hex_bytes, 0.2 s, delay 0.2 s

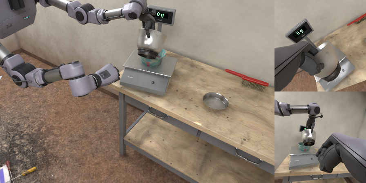R -92 619 859, 18 71 68, 72 -57 40, 0, tips 21 44 80, 20 47 124, 5 44 74, -11 40 66, -27 38 60. L 90 558 1157, 3 99 -16, -48 -13 -87, 0, tips 16 -40 122, 21 -56 124, 5 -52 125, -11 -55 122, -33 -72 108. Base. Camera 1733, 3 64 77, 100 -5 0

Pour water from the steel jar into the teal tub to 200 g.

800800800800800800FFF8008008008008008008008008008008008008008008007FA7DB80D7928007F5FFF800800800800800800800800800800800800800800800800800800
